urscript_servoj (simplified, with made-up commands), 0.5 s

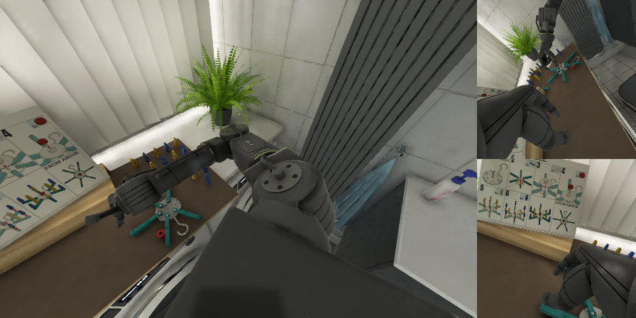R joints 58 46 -74 128 26 -78 110, 489 -78 134, 18 45 -88, 94 -35 1, 18, tips 12 18 104, 13 60 105, 6 37 62, -9 34 55, -18 33 50. L joints 105 53 -111 87 135 -65 -69, 524 220 204, 0 -1 -100, -1 100 -1, 14, tips 12 -21 104, 12 -58 105, 6 -36 62, -8 -34 55, -18 -33 50. Torso joints 804. Base. Head -63 47. Camera 91 -70 584, 32 -61 -73, -89 -46 0
right: servoj([1.0117, 0.8053, -1.2874, 2.2389, 0.4534, -1.3616, 1.9163])
right: rq_move(198)
right: set_thumb([0.012, 0.018, 0.104])
right: set_index([0.013, 0.060, 0.105])
right: set_middle([0.006, 0.037, 0.062])
right: set_ring([-0.009, 0.034, 0.055])
right: set_little([-0.018, 0.033, 0.050])
left: servoj([1.8402, 0.9330, -1.9433, 1.5134, 2.3497, -1.1317, -1.2094])
left: rq_move(212)
left: set_thumb([0.012, -0.021, 0.104])
left: set_index([0.012, -0.058, 0.105])
left: set_middle([0.006, -0.036, 0.062])
left: set_ring([-0.008, -0.034, 0.055])
left: set_little([-0.018, -0.033, 0.050])
set_torso([0.804])
set_base([0.000, 0.000, 0.0000])
set_head([-1.0919, 0.8120])

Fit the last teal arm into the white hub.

right: servoj([1.2608, 1.0309, -1.4352, 2.0781, 0.8144, -1.1563, 1.1979])
right: rq_move(197)
right: set_middle([0.005, 0.037, 0.062])
right: set_little([-0.018, 0.033, 0.049])
left: rq_move(213)
left: set_middle([0.006, -0.036, 0.063])
left: set_ring([-0.008, -0.034, 0.054])
set_base([0.000, 0.000, -0.0005])
